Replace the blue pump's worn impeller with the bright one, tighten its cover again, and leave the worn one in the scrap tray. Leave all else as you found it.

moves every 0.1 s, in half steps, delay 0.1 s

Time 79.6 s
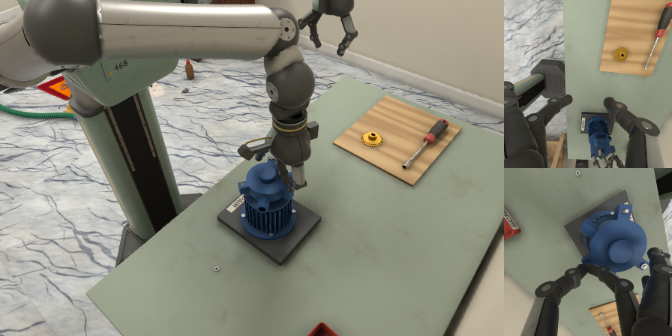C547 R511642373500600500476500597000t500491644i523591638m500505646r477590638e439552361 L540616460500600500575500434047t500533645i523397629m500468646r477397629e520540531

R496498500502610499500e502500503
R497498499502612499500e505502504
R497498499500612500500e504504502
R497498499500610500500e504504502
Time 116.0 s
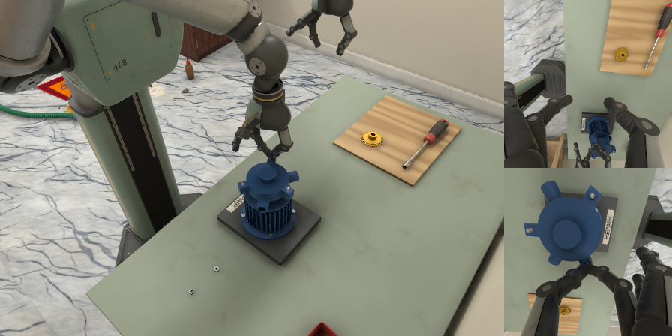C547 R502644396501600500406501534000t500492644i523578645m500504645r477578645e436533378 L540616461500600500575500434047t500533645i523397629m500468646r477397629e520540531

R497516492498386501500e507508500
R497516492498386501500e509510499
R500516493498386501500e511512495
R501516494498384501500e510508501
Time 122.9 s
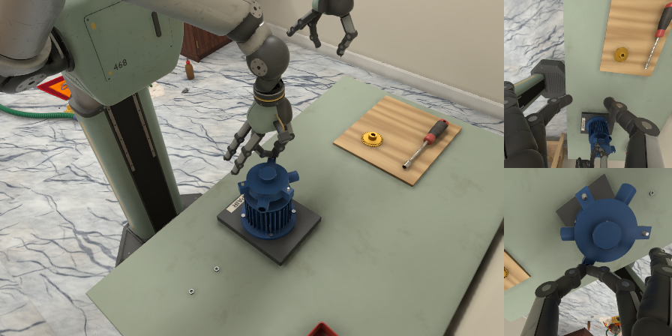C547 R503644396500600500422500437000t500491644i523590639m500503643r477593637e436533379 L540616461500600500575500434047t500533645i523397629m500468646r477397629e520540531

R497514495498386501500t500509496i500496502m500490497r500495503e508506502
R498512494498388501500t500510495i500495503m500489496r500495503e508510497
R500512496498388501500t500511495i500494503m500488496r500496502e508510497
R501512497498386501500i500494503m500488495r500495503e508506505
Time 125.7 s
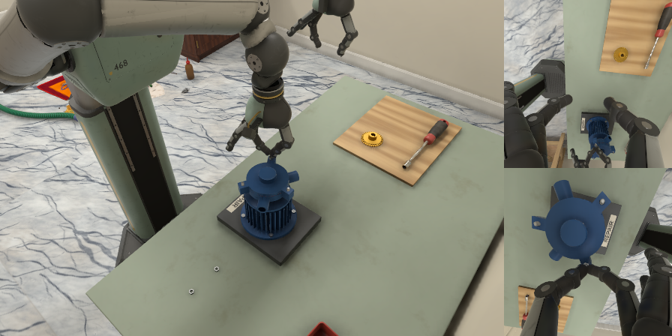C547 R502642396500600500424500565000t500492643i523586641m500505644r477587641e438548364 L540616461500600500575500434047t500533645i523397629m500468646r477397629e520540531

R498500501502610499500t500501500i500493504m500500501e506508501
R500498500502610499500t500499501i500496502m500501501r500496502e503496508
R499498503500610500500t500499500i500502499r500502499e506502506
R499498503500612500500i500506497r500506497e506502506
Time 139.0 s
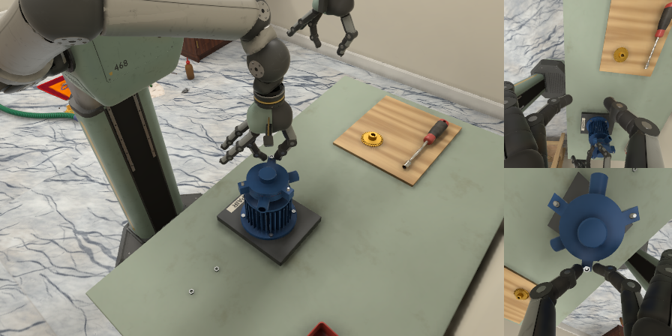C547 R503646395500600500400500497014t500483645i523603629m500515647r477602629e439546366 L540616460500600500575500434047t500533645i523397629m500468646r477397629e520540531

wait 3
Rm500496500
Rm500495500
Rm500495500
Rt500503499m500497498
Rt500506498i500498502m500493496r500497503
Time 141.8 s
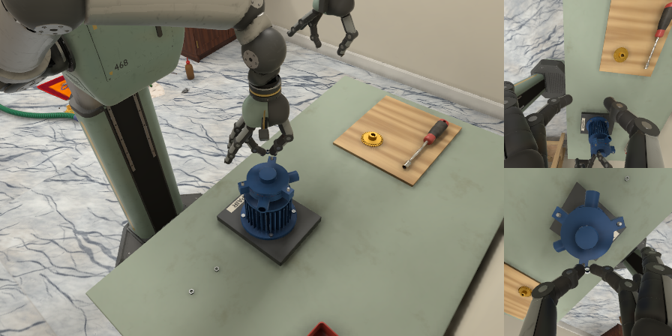C547 R498638389500600500400500498005t500487644i523584643m500510645r477579645e432541362 L541616461500600500575500434047t500533645i523397629m500468646r477397629e520540531

R430498410500502500500
R426500403500502500500e425494446
R427498404500502500500
R426498407498502501500
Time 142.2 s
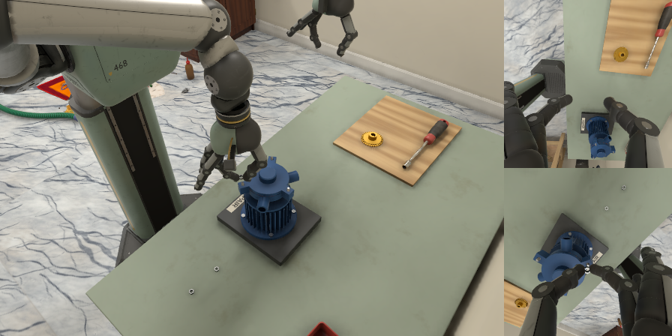C547 R483638369500600500400500500005t500487644i523584643m500510645r477579645e414540349 L540616460500600500575500434047t500533645i523397629m500468646r477397629e520540531

R426498407498502501500
R427502404
R435524413500504500500
R442552428e454546458
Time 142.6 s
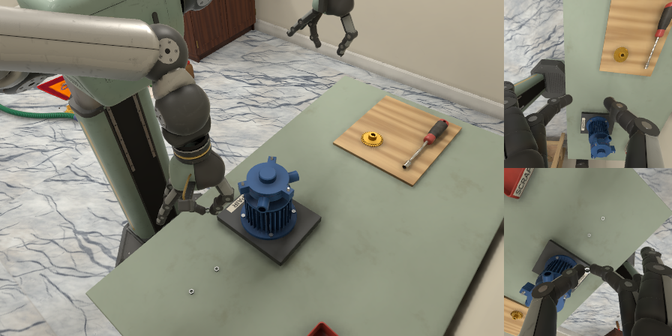C547 R468640350500600500400500501005t500487644i523584643m500510645r477579645e398542341 L540616460500600500575500434047t500533645i523397629m500468646r477397629e520540531

R465584456e486562459
R485606481e513580461
R496616498e527582468
R498616501e532572479
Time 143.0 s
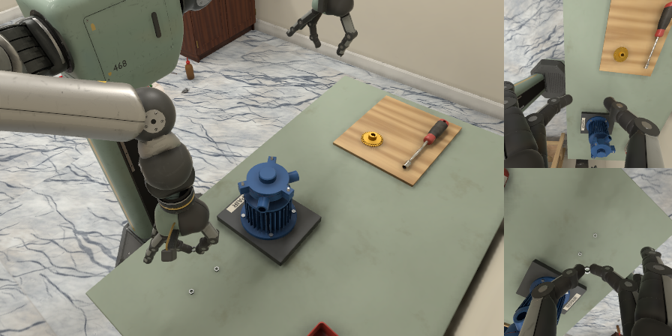C547 R464662344500600501400500502005t500487644i523584643m500510645r477579645e398558332 L540616460500600500575500434047t500533645i523397629m500468646r477397629e520540531

R498602501e528568484
R497586502e519570485
R497564502e512554490
R498542501
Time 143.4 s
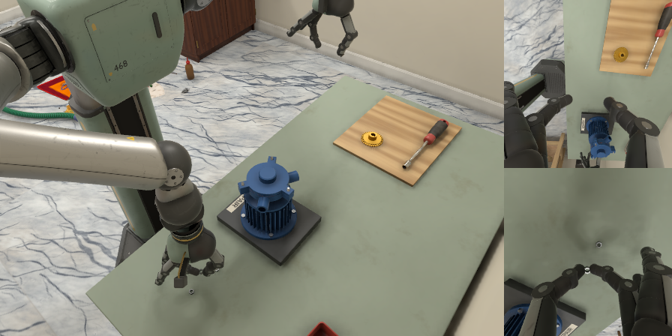C547 R463681344500600500400500502005t500487644i523584643m500510645r477579645e402571329 L540616460500600500575500434047t500533645i523397629m500468646r477397629e520540531

R498526501
R498516501
R498506501
hold
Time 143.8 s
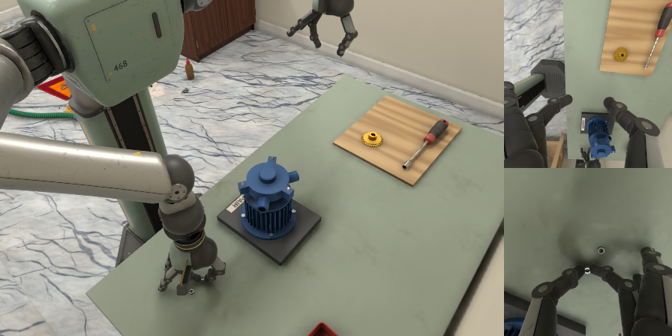C547 R464685344500600500400500502005t500487644i523584643m500510645r477579645e403574329 L540616460500600500575500434047t500533645i523397629m500468646r477397629e520540531

hold
hold
Rt500505498i500499500m500491497r500499500
Rt500502499m500497499
Rt500499500i500501500m500501500r500501500
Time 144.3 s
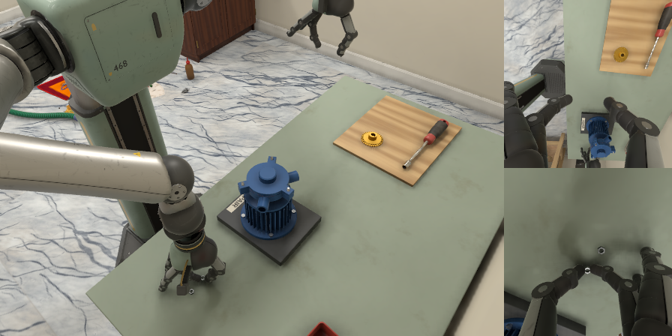C547 R464685344500600500400500502006t500487644i523583643m500510646r477578645e403574329 L540616460500600500575500434047t500533645i523397629m500468646r477397629e520540531

Ri500501500r500501500
R498500501t500499500
Rt500498500m500500499
Rt500496500m500502499
Rt500493501i500506496m500506500r500508496
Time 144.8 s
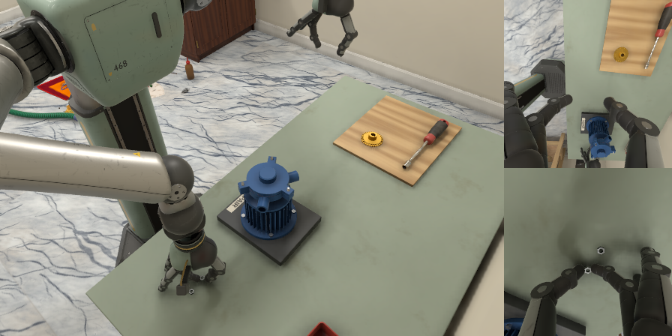C547 R463685344500600500400500502009t500486644i523583643m500512646r477579645e403574329 L540616460500600500575500434047t500533645i523397629m500468646r477397629e520540531

Rt500492501i500509494m500507501r500514492
Rt500492501i500510493r500514492
Rt500492501i500511492r500513491
Ri500511492r500511492
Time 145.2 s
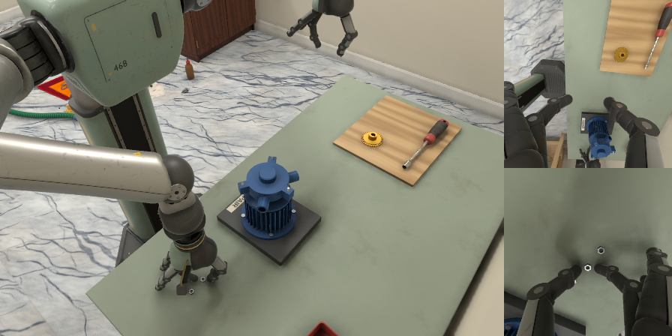C547 R464685344500600500400500502022t500479644i523594636m500518646r477594636e403574329 L540616460500600500575500434047t500533645i523397629m500468646r477397629e520540531

Rt500495501r500508493
Rt500499500i500505495r500506495
Rt500506499i500500499m500492498r500501499
R498498501t500509498i500498502m500487496r500497503 L496500498
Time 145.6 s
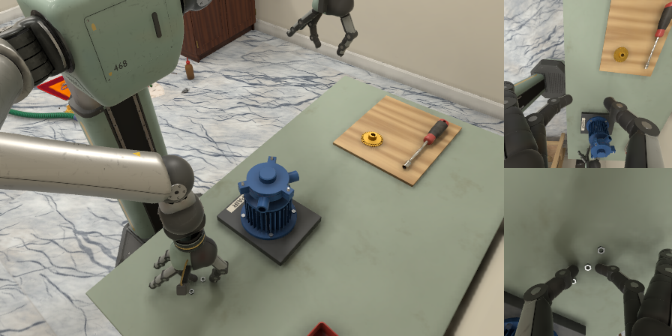C547 R464685344500600500400500502024t500476645i523601630m500518646r477602630e403574329 L540616460500600500575500434047t500533645i523397629m500468646r477397629e520540531

R498480501t500506498i500499501m500492497r500497503 L488502481500504500500
R498456501t500498500i500501500m500505501r500500499 L477506460500508500500
R497430499t500492501i500501498m500514503r500503498 L466510436500512500500
R497410499t500492502i500504496m500514503r500503497 L458516420500514500500
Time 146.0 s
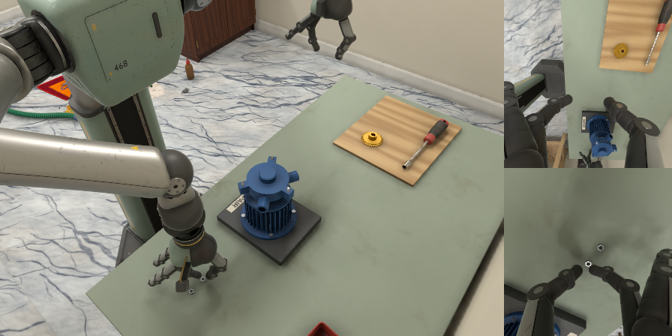C547 R464679344500600500400500502014t500481643i523599632m500513644r477599632e400569329 L537618455500600500573501431047t500533645i523397629m500468646r477397629e521538524

R497394499 L452518407499516498500e507476415
R498388501 L452518403497518499500e503478408
R496386500 L452518403498518501500e502486404
R492386498501506502500e478440521 L450520404498518501500e500492400
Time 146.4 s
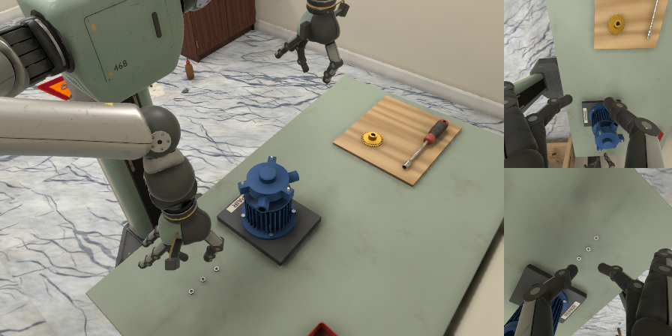C547 R463653344501600500400501502031t500475645i523599632m500524646r477603629e394557332 L526622432500600501562501421047t500533645i523397629m500468646r477397629e522534505

R469400485501520502500e460436523 L452520403497518499500
R441418471500536500500e437450517 L452520403497518499500
R418442458500552500500e418468510 L450518404499518498500
R405464449500560500500e411492502 L449518402499520498500
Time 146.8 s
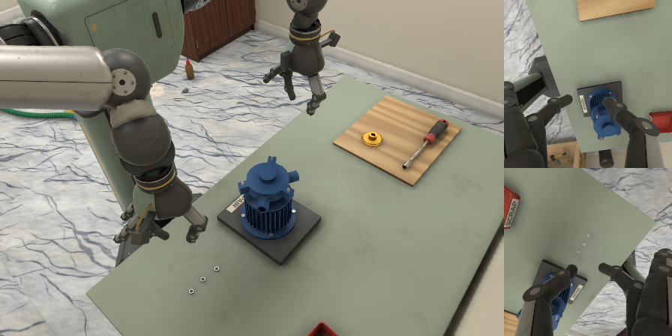C547 R455636339501600500402501521031t500475645i523599632m500524646r477603629e380547335 L517627413500600501552501415047t500533645i523397629m500468646r477397629e519533483

R406478451500560500500e416510499 L451520401497520499500
R419482459501552502500e428508503 L454520403498518501500
R441486471499538503500e454496510 L460516416498516501500
R462488482498526501500e472496508 L465514427497514499500
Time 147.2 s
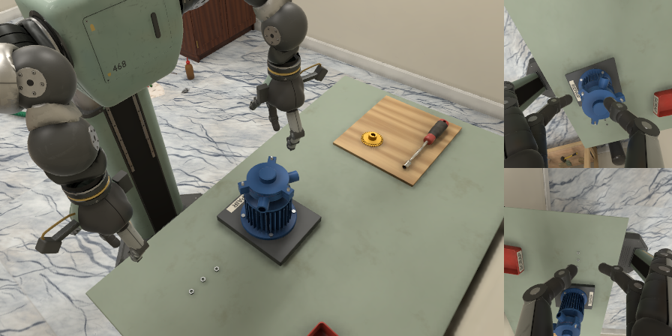C547 R436632329501600500419500559031t500475645i523599632m500524646r477603629e363548336 L507631392500600501540501408047t500533645i523397629m500468646r477397629e513536462

R482492495498514501500 L475510450497510499500
R494496502 L481506467497508499500
L491502487
L498500497
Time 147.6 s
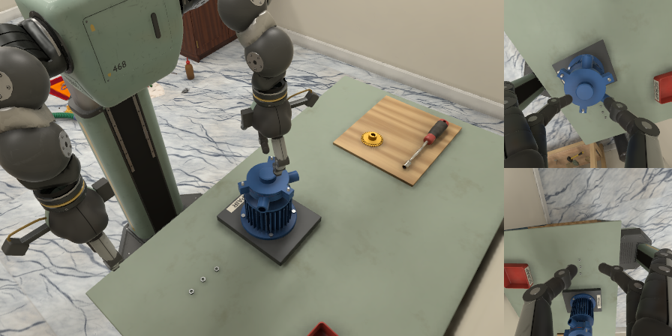C547 R433631327500600500425500566031t500475645i523599632m500524646r477603629e361548337 L501634381500600500533500405047t500533645i523397629m500468646r477397629e508538454

hold
hold
hold
hold
hold
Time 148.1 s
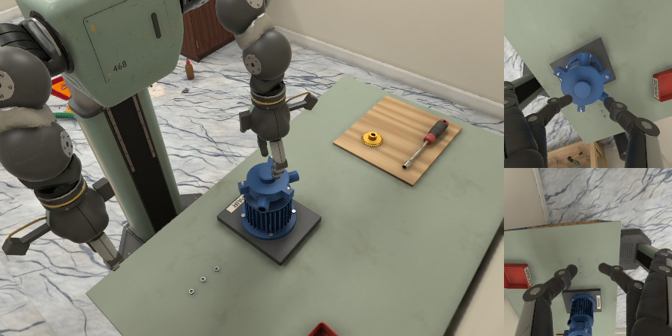C547 R433631327500600500425500566031t500475645i523599632m500524646r477603629e361548337 L501634381500600500533500406047t500533645i523397629m500468646r477397629e508538454

hold
L500498504
R502496506 L502498506
L502498506
R502498506
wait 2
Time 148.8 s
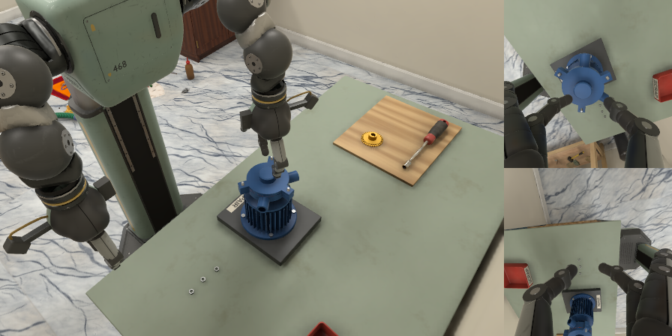C547 R433631328500600500425500566031t500475645i523599632m500524646r477603629e361548337 L502633381500600500533500406047t500533645i523397629m500468646r477397629e509537455

L492518510
L488538518
L489544516
L493540512
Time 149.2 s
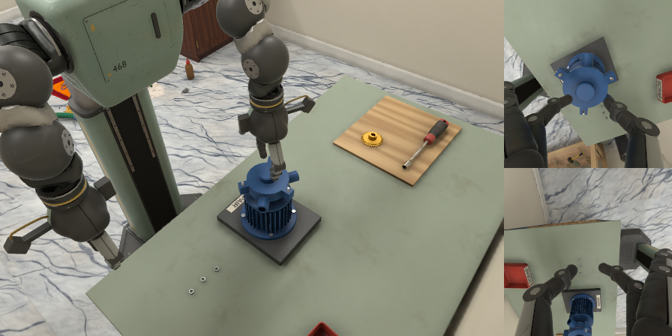C547 R433631328500600500425500566031t500475645i523599632m500524646r477603629e361548337 L500640383500600500533500406047t500533645i523397629m500468646r477397629e511540454

L497534507
L498526504
L499514503
L499508503500500500500
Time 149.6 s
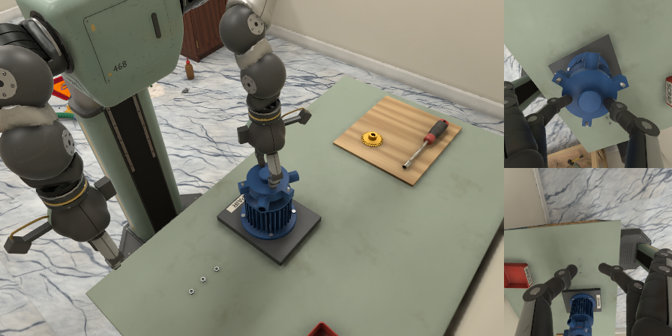C547 R433631328500600500425500566031t500475645i523599632m500524646r477603629e361548337 L500645384500600500533500406047t500533645i523397629m500469645r477397629e513543453

R501498502
Lm500499502
Lt500499501m500500502
Lt500496500m500503501
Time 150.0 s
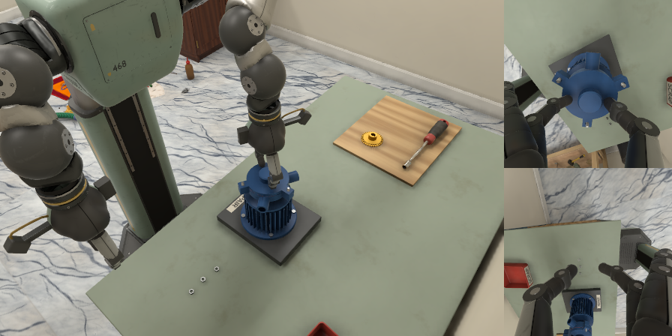C547 R433631328500600500425500566031t500475645i523599632m500524646r477603629e362548337 L500645384500600500533500406046t500533645i523397629m500469646r477397629e512543453

Lm500504501
Lt500495500
Lt500495500
Lt500501500
Lt500501500
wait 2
Lm500504501
Lm500500501
Lt500492498i500503502m500512498r500503502
Lt500483495i500506505m500524493r500506505
Lt500478493i500506505m500532489r500506505
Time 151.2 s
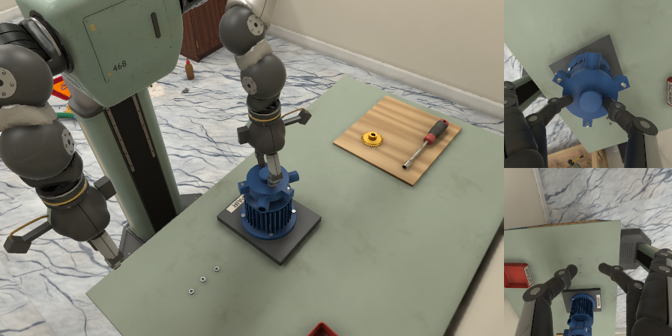C547 R433631328500600500425500566031t500475645i523599632m500524646r477603629e362548337 L500645383500600500533500406033t500528644i523400631m500477645r477400631e512543453

Li500506505r500506505
Lt500479494i500506505m500527490r500506505
Li500507505r500507505
Li500507504r500507504
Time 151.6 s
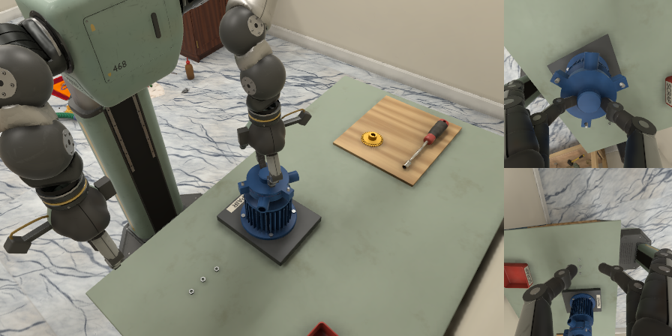C547 R433631328500600500425500566031t500475645i523599632m500524646r477603629e362547337 L500645383500600499533499406031t500527644i523408638m500478644r477408638e513543453

Li500507504r500507504
L499504506i500507504r500507504
L499496506i500507504r500507504
L499488506i500507504r500507504
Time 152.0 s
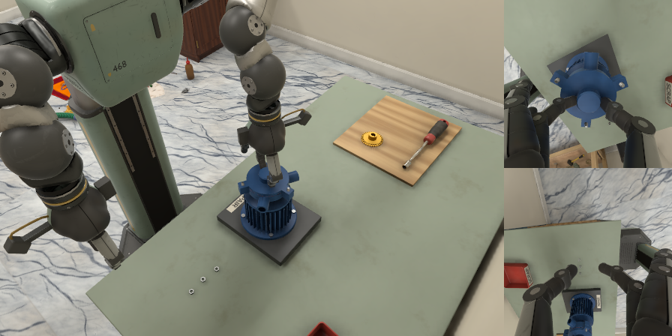C547 R433631328500600500425500566031t500475645i523599632m500524646r477603629e362548337 L500645383500600500533500406031t500526644i523417643m500478645r477417643e513543453

L498474504
L499460506i500504502r500504502
L505448516500496500500
L518448531500488500500m500528487
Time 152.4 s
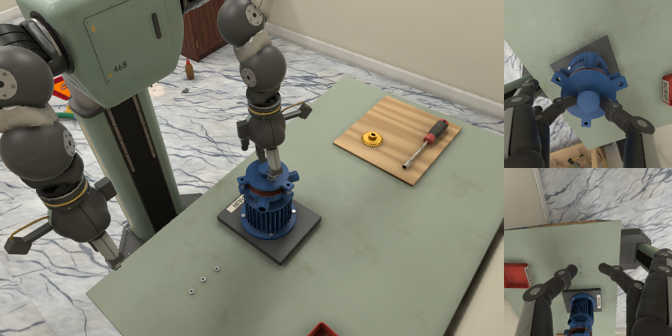C547 R433631328500600500425500566031t500475645i523599632m500524646r477603629e361547337 L500638384500600500534500406031t500526644i523421645m500477646r477421645e512540456

L538464559500478500500e521480555
L555488586500468500500e539492575
L566500598500464500500e548502586
L567502600500464500500e545508588
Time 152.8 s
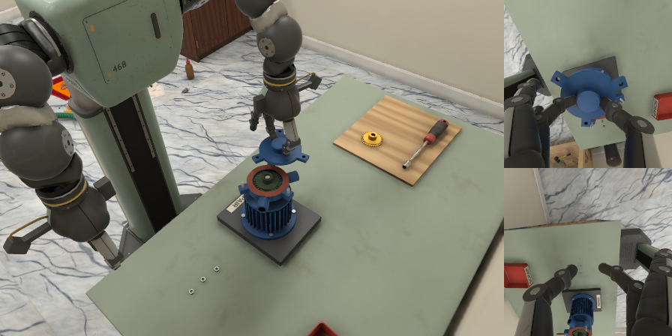C547 R434631328500600500425500566031t500475645i523599632m500524646r477603629e361547337 L513635403500600500556500417031t500526644i523421645m500477646r477421645e519537472

L563504598501464502500e537510588
L558516594501464502500e534518583
L546546575500472500500
L531580552500482500500e544562528
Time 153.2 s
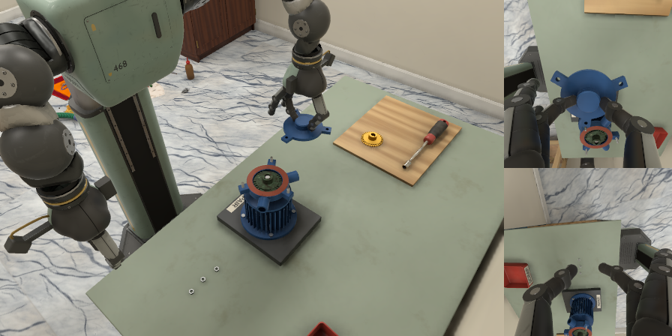C547 R433631328500600500425500566031t500475645i523599632m500524646r477603629e361548337 L524640419500600500572500431031t500526644i523421645m500477646r477421645e528542490

L515602526502490499500e543574496
L505610508
L498610501e531578475
L497604502
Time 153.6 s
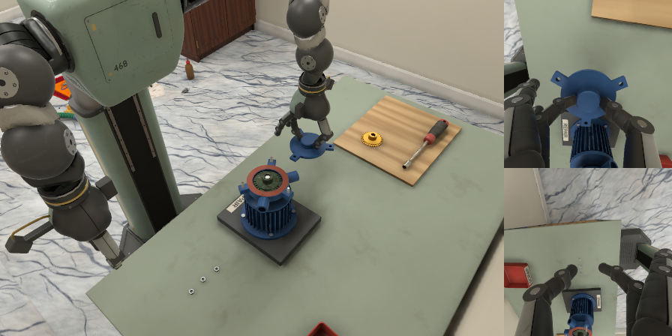C547 R434631328500600500425500566031t500475645i523599632m500524646r477603629e361547337 L526664422500600500575500434031t500526644i523422645m500477646r477422645e536558487

L498590504
L499568503
L499544503
L498526501
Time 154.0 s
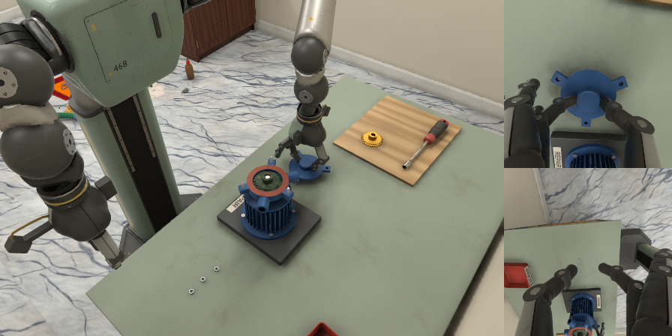C547 R434631328500600500425500566031t500475645i523599632m500524646r477603629e361547337 L526680422500600500575500434031t500526644i523422645m500477646r477422645e539569483

L497516502
L497510502
L498504501
hold
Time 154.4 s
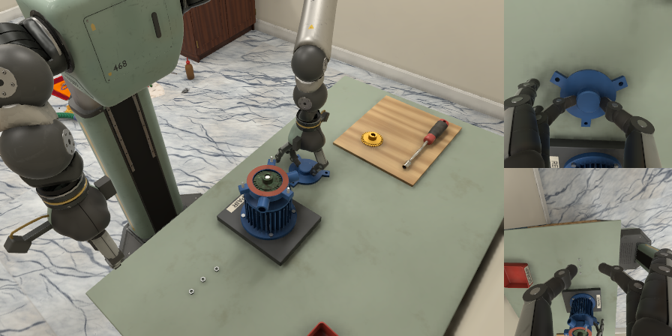C547 R433631328500600500425500566031t500475645i523599632m500524646r477603629e361547337 L526683422500600500575500434031t500526644i523422645m500477645r477422645e539570483

hold
L499506503t500486496m500522492
Lt500495499m500508498
Lt500501500m500500501
Lm500499500
Lt500501500
Lt500501500m500499500
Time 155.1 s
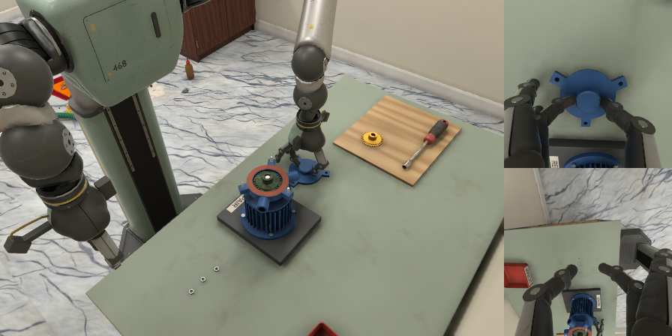C547 R433631328500600500425500566031t500475645i523599632m500524646r477603629e362547337 L526683422500600500575500434035t500527644i523422645m500474645r477421645e539571483

Lt500504500m500498500
Lt500505500m500496500
Lt500506501m500496501
Lt500506501m500496501
L498506504t500506501
Lm500496502
Lt500505501m500495502
hold
Lt500504501
R503498505500502500500 L499504503m500494502
R519500519500510500500 L499488503
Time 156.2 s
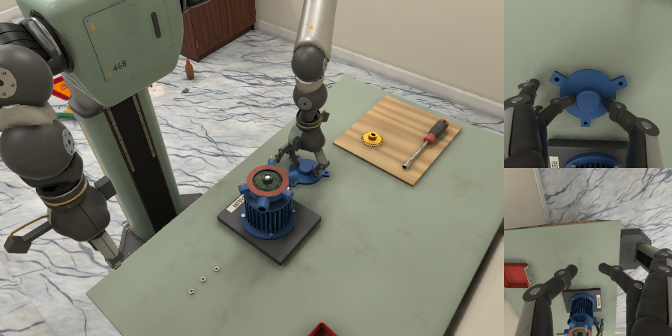C547 R434631328500600500425500566031t500475645i523599632m500524646r477603629e362547337 L526683421500600500575500434041t500533644i523422645m500473645r477422645e539571483

R540502536500520500500 L498470504t500502501m500494502
R563506554500530500500 L498446504t500499500i500492496m500499500r500492496
R580506570502538499500e583480504 L504434507t500498500i500486492r500486492
R589508579502544499500e596480509 L534444523i500485491r500485491
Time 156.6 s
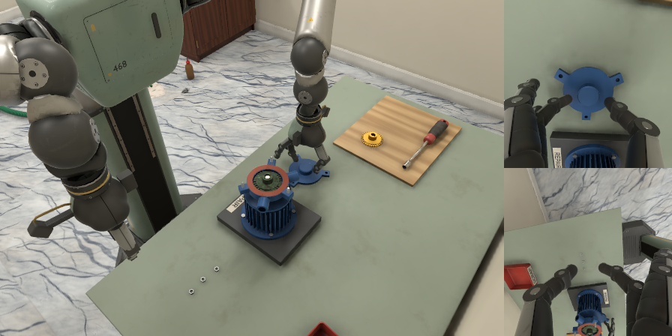C547 R446632338499600500441500581031t500475645i523599632m500524646r477603629e375544337 L526673422500600500575500434047t500534645i523415642m500469646r477415642e538565486

R591508579499546498500e600488512 L565466542i500487491r500487491
R594508580501546497500e605494516 L584484553i500489491r500489491e510514563
R594508580502546499500 L590496559i500491493r500491493
R594508580502546499500 L591502560
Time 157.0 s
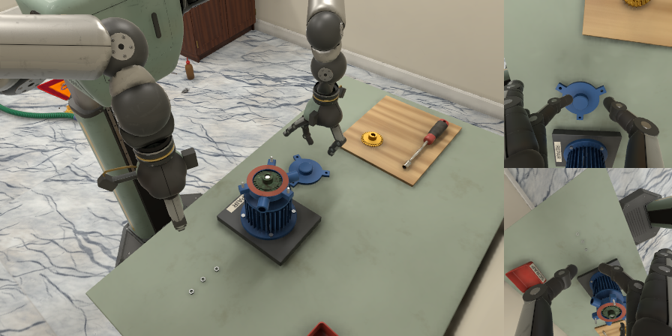C547 R467634355499600500472500596031t500475645i523599632m500524646r477603629e397542340 L543668432500600500575500434046t500533645i523400631m500469646r477400631e539566500

R591508579501546497500 L592500558
R589508576501546497500e601510542 L591498556e503522538
R586508575501546497500e598512549 L586498556
R583508573502544499500e592516550 L580498553
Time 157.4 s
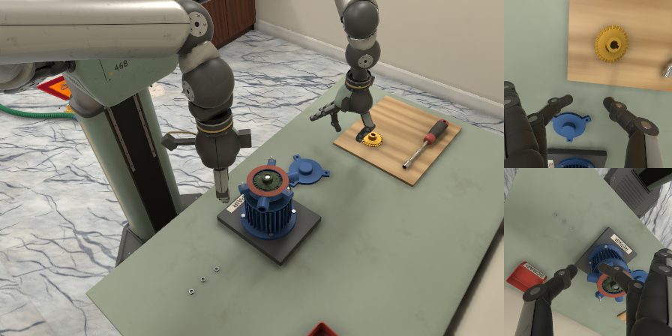C547 R484636369499600500502500600031t500475645i523599632m500524646r477603629e419544349 L561669442499600499575500434046t500533645i523397629m500469646r477397629e540569509

R574506564502538499500e580510553 L570498546501500497500
R553504545501528497500e555498548 L550498530
R533502529501518497500e534498535 L529496519
R513500513499510498500 L511496510
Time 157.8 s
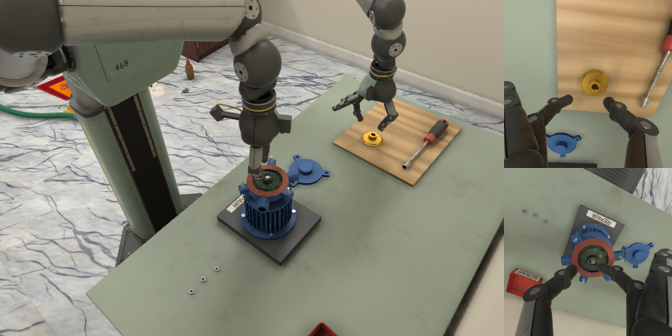C547 R499637382499600500527500596031t500475645i523599632m500524646r477603629e432544359 L575669451499600499575500434046t500533645i523398629m500469646r477398629e540570511

L501496502502500499500
hold
hold
hold
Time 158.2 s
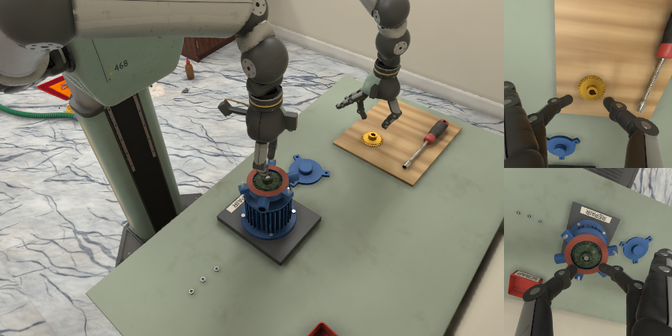C547 R501637383500600500530501595031t500475645i523599632m500524646r477603629e432544360 L576669452500600500575500434046t500533645i523398629m500469646r477398629e540570511

hold
hold
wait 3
R495498496 L495498496
hold
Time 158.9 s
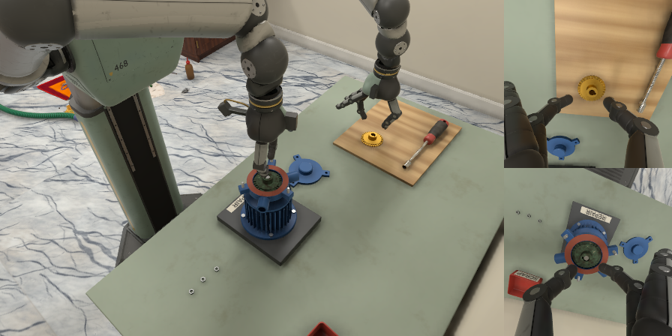C547 R501637382500600500530501595031t500475645i523599632m500524646r477603629e432544360 L576669451500600500575500434046t500533645i523398629m500469646r477398629e540570511

R493500497
L497496499
hold
hold
R498508501 Lt500496500m500503500
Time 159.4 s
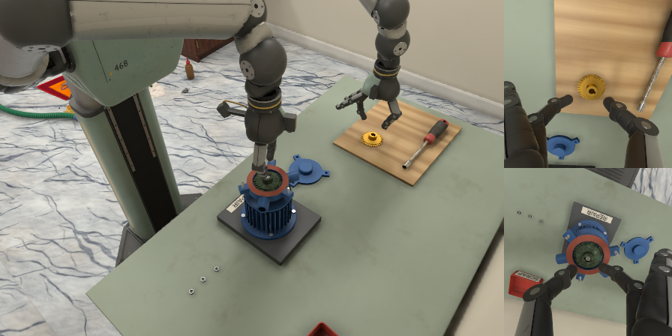C547 R500638382500600500530501595031t500475645i523599632m500524646r477603629e432544359 L575669451500600500575500434046t500533645i523398629m500469646r477398629e540570511

R497526499 Lt500495500m500504500
R496534500 Lt500495500m500504500
R496534500 Lt500499500m500501500
R497528499 Lt500491498i500501501m500513497r500501501
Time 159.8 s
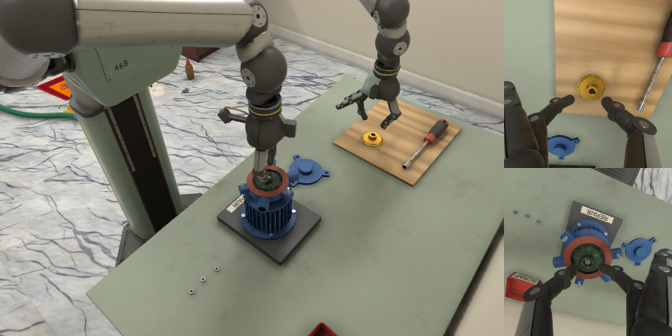C547 R500643382500600500530501595031t500475645i523599632m500524646r477603629e433548358 L576669451500600500575500434038t500529645i523398629m500473646r477398629e540570511

R496524500 L496498500t500498500i500500499m500501500r500500499
R496514500 Lt500495499i500500499m500505499r500501500
R497506499 Lt500502501i500499499m500496502r500499499
Li500496496r500496496
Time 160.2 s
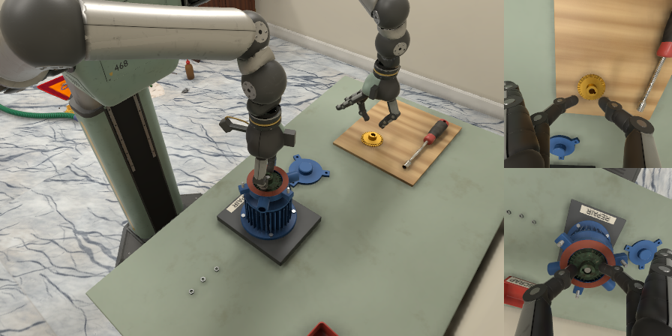C547 R500647382500600499530501595031t500475645i523599632m500524646r477603629e434550358 L575669451500600500575500434029t500525644i523400632m500478645r477401632e540570511

Li500496496r500496496
Ri500504497 Lm500499500r500496496
Rt500504500m500497500 Li500498498r500498498
Rt500505500m500496500
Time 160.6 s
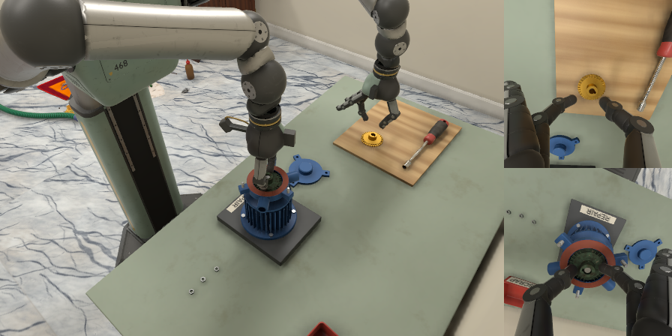C547 R500647382500600499530501595031t500475645i523601631m500524646r477603629e434550358 L575669451500600500575500434034t500527645i523400632m500475647r477400632e540570510

hold
Rt500505500m500496501
R497502502t500505500m500496501
Rt500505500m500496500
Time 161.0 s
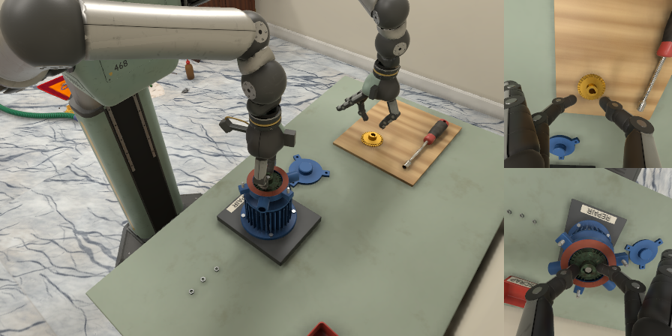C547 R500647382500600499530501595023t500479645i523603629m500519647r477603629e434550358 L575669451500600500575500434034t500527645i523401632m500475647r477401632e540570510

Rt500501500m500495500
Rm500499500
Rt500509496i500498502m500487495r500497502
Rt500518493i500495505m500476489r500494505
Rt500523490i500494505m500469484r500494505
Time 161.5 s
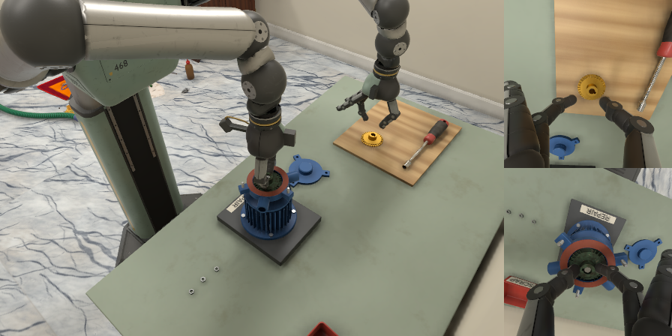C547 R500647382500600499530501595019t500480645i523601631m500517646r477600631e434550358 L575669451500600500575500434034t500527645i523401632m500475647r477401632e540570511

Ri500493505r500494505
Rt500521491i500494505r500494505
Ri500493505r500493505
Ri500493504r500493504
